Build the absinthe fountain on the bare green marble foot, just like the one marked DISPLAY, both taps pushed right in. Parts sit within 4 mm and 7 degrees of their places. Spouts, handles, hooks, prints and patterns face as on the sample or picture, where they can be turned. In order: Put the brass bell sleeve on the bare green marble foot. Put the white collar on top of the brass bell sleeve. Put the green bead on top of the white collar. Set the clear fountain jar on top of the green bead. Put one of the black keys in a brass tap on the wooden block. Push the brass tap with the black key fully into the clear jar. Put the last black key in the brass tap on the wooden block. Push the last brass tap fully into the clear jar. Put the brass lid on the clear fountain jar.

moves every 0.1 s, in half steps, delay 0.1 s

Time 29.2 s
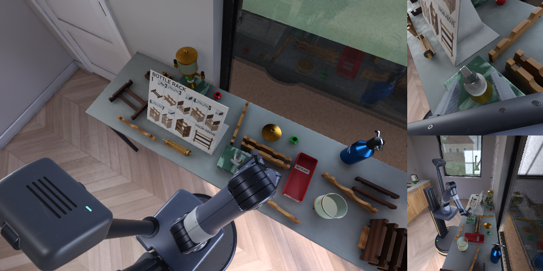C568 R525755328455567559580500560056e519640273

R517470479500502500500
R527456469
R545454474500508500510
R566464491498518500500
R580476508498526500500
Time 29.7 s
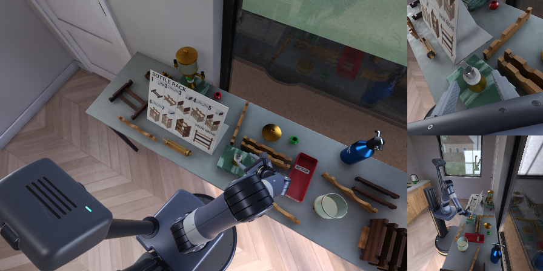C568 R536745323460567562584500554066e516636265

R593484520498532500500
R597492528498538498500
R598502532498538498500
R594508536498538498500
R592516540498538498500
